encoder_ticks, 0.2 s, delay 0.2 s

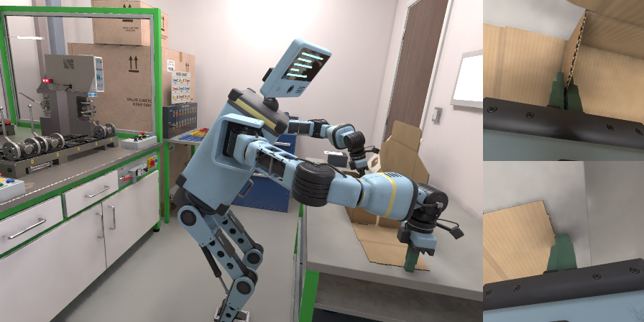R joints 111 50 -86 69 86 -86 17, 602 -420 12, -1 -1 -100, 2 -100 1, 0. L joints 116 34 -88 102 67 -83 70, 580 142 71, 37 0 -93, 2 -100 0, 2. Torso joints 367. Base. Camera 252 -1210 485, -18 95 -26, 98 21 6
3315,2617,1069,2830,3022,1068,2245,0,3372,2440,1048,3214,2813,1104,2845,2,367,0,0,2048

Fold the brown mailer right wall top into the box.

3332,2608,1043,2836,3037,1075,2259,0,3364,2439,1045,3202,2820,1109,2837,0,366,0,0,2048
